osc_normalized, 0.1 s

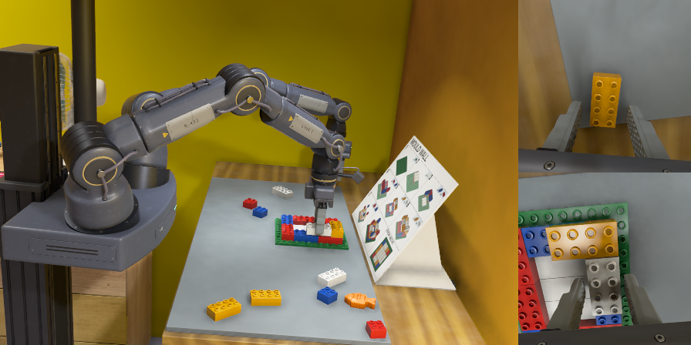R 551 116 62, 0 -1 -100, 7 -100 1, 40. L 595 545 61, 0 0 -100, -99 16 0, 48. Base. Camera 475 -1299 666, -6 95 -32, 99 9 7

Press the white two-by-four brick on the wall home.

[0.002, -0.001, 0.020, 0.000, 0.000, 0.000, 0.28, 0.000, 0.000, 0.000, 0.000, 0.000, 0.000, 0.14, 0.000, 0.000, 0.000]
